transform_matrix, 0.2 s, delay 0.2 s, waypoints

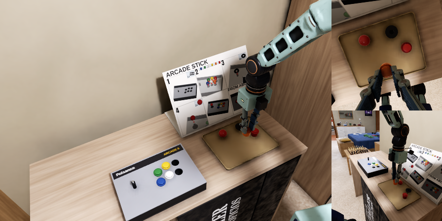R 467 103 123, 0 0 -100, 21 -98 0, 24. Base. Camera -114 461 817, 74 -6 -67, -17 -98 -10
matrix: 0.977 0.211 0.001 0.467 0.211 -0.977 -0.002 0.103 0.001 0.002 -1.000 0.123; gripper: 0.024
base: 0.000 0.000 0.000

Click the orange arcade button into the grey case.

matrix: 0.887 0.463 -0.007 0.440 0.463 -0.887 -0.006 0.196 -0.009 0.002 -1.000 0.135; gripper: 0.014
